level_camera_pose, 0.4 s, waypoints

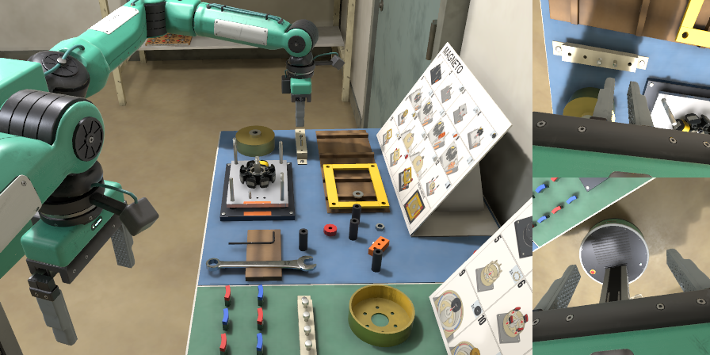R -202 446 427, 0 100 0, -31 0 -95, 110. L 69 640 1188, 0 100 -1, -1 -1 -100, 17. Base. Camera 731, -1 57 82, 100 2 0
R449612357500600500469500405110 L517660547500600499499499400017 B500500500

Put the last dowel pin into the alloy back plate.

R449612357500600500468500405110 L519668550500600500499500400017
